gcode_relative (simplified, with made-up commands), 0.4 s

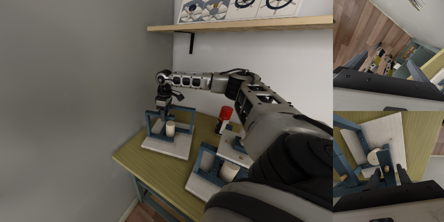R 485 -365 1010, -1 0 -100, -52 85 1, 45. L 299 239 1077, 0 0 -100, 64 -77 0, 110. Base. Head -40 33. Camera 108 -57 1361, 64 -54 -55, -65 -76 0

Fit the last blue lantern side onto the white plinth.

T1 G91 G1 X-1.3 Y-0.4 Z13.2 A0.0 B0.0 C0.0 S52.9
